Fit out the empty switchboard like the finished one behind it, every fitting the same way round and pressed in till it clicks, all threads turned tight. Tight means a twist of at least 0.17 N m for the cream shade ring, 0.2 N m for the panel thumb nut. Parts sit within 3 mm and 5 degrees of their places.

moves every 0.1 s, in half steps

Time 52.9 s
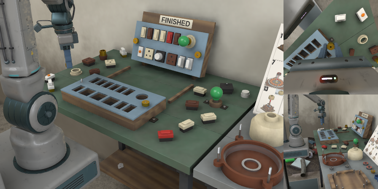C528 R429615523500600499462501592025e420515447

R548522484500408500500
R541530488500416500500
R529532495500432500500
R520530498500450500500
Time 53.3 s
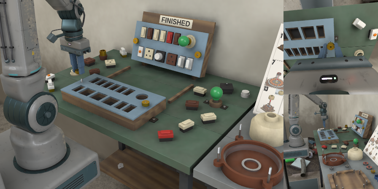C528 R436621521500600499419500558025e422515449

R511524499500470500500
R504518500502484499500
hold
R500504500
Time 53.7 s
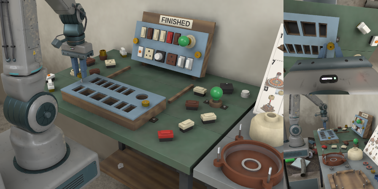C528 R437625521500600500413500549025e424515451

hold
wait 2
R500500500
R501502502
R503506501
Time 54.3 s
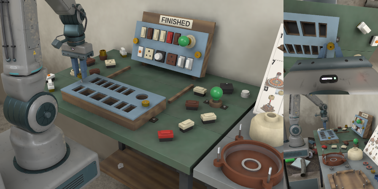C528 R437625521500600500413500549025e424515451

R503510501
R500510500
R500510500
R500512500
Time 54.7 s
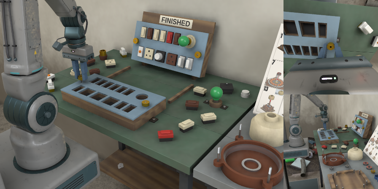C528 R437628521500600500413500549025e425516453

R500512500
R500512500
R500510500
R500500500
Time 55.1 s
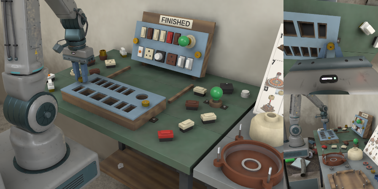C528 R438629521500600500413500550025e425516454

hold
hold
hold
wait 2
R500500500500546500500
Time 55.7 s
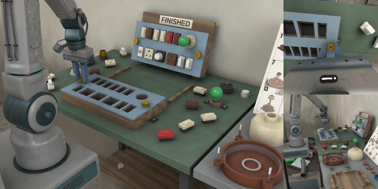C528 R438629521500600500415500552025e425516454

R500500500500592500500
R500500500500612500500
R500500500500612500500
R500500500500612500500
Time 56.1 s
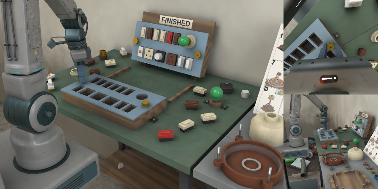C528 R438629521500600500478500597025e425516454

R500500500500614500500
R500500500500614500500
R500500500500612500500
R500500500500612500500
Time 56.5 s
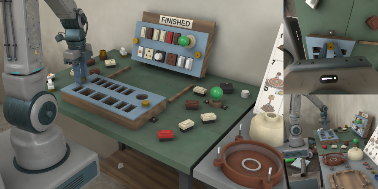C528 R438629521500600500556500583025e425516454

R500500500500614500500
R500500500500614500500
R498500501500614500500
R498500501500614500500
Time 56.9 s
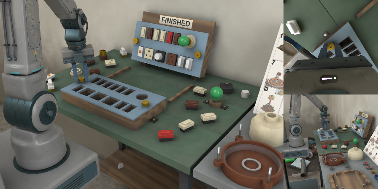C528 R437629521500600499597500525025e424516454

R500500500500612500500
R500500500500612500500
R500500500500614500500
R500500500500614500500
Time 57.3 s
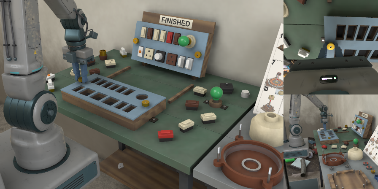C528 R437629521500600500578500438025e424516454

R500500500500612500500
R500500500500612500500
R500500500500614500500
R500500500500614500500
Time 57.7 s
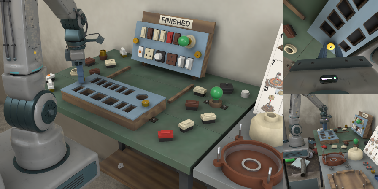C528 R437629521500600500508500400025e424516454

R500500500500612500500
R500500500500612500500
R500500500500614500500
R500500500500614500500
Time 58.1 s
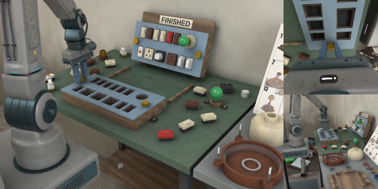C528 R437629521500600500441500420025e423516454

R500500500500614500500
R500500500500614500500
R500500500500606500500
R500500500500568500500
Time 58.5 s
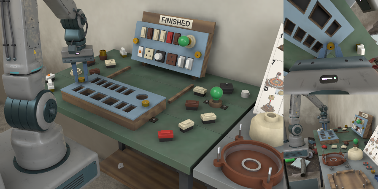C528 R437629521500600500400500494025e423516454

hold
hold
hold
R499500498500454500511
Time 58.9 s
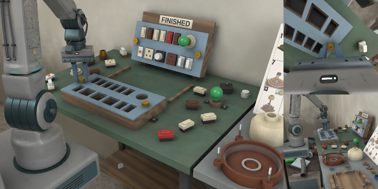C528 R437629521500600500400500496025e423516454

R499498498500408500500
R499498498500386500500
R502500499500384500500
R500500500500384500500
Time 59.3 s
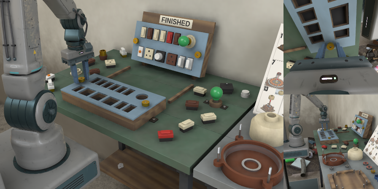C528 R437629521500600500435500424036e423516454

R500500500500386500500
R500500500500386500500
R500500500500384500500
R502500499500384500500
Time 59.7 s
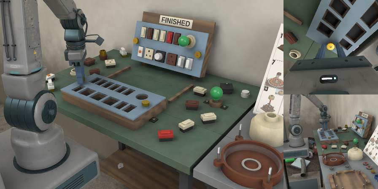C528 R437629521500600500512500401036e424516454

R502500499500384500500
R500500500500384500500
R501500502500386500500
R501500502500386500500
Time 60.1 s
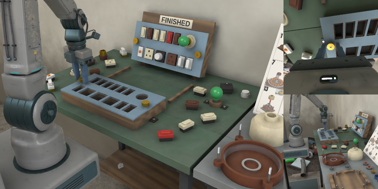C528 R437629521500600500582500443036e424516454

R500500500500384500500
R500500500499384498500
R500500500500384500500
R500500500500384500500
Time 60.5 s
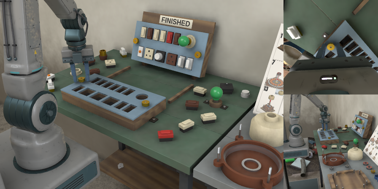C528 R437629521499600500597501523036e424516454

R500500500500386500500
R498500501500386500500
R500500500500384500500
R499498498500384500500
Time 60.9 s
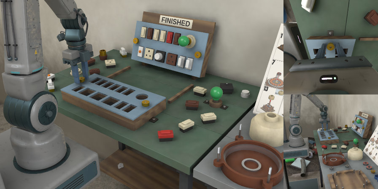C528 R437629521500600499548501588036e425516454

R499498498500386500500
R500500500500386500500
R500500500500384500500
R500500500500384500500
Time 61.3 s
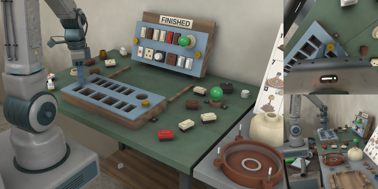C528 R437629521500600499467501594036e425516454

R500500500501384502500
R500500500501384502500
R502500499500392500500
R500500500502432499500
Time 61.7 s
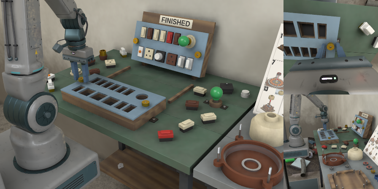C528 R437629521500600499410500544036e425516454

R500500500500474500500
hold
hold
R500500500500548500477
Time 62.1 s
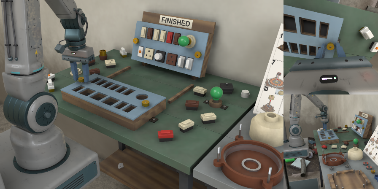C528 R437629521500600499409500542036e426516454

R500500500500594500500
R500500500500614500500
R498500501500616500500
R500500500500616500500
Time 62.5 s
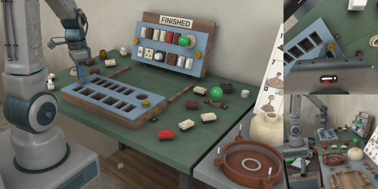C528 R437629521500600500469500595025e425516454

R500500500500610500500
R500500500500584500500
R500500500500556500500
R500500500500542500500
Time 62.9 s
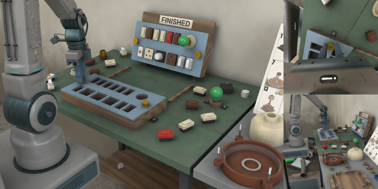C528 R437629521500600500523500597025e425516454

R500500500500538500500
R500500500500538500500
R500500500500542500500
R500500500500568500500
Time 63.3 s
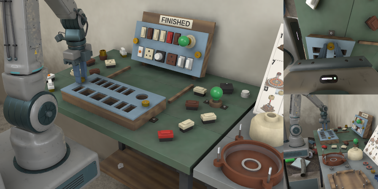C528 R437629521500600500552500585025e425516454

R500500500500598500500
R500500500500612500500
R500500500500614500500
R500500500500616500500
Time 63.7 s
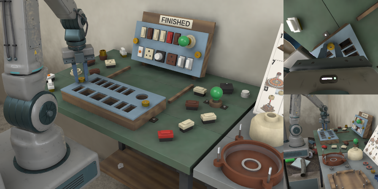C528 R437629521500600500598500522025e424516454

R500500500500616500500
R500500500498616501500
R499500498498616501500
R499500498500614500500
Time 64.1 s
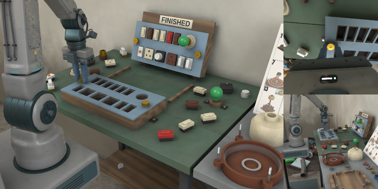C528 R437629521500600500581500442025e424516454

R499500498500614500500
R499500498500616500500
R499500498500610500500
R499500498500584500500
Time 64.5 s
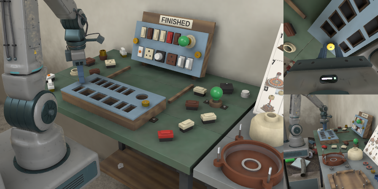C528 R437629521500600500515500401025e424516454

R499500498500556500500
R499500498500542500500
R499500498500538500500
R499500498500538500500
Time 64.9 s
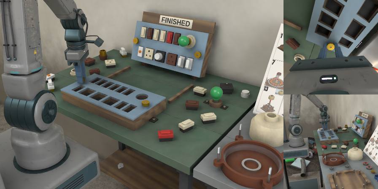C528 R437629521500600500484500401025e424516454

R499500498500544500500
R499500498500568500500
R499500498500596500500
R497500499500612500500
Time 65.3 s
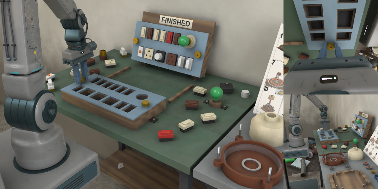C528 R437629521500600500434500425025e424516454

R497500499500616500500
R497500499500616500500
R497500499500608500500
R498500501500568500500
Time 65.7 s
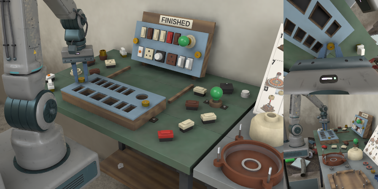C528 R437629521500600500400500494025e423516454

R498500501500526500500
hold
hold
R498500501500454500511
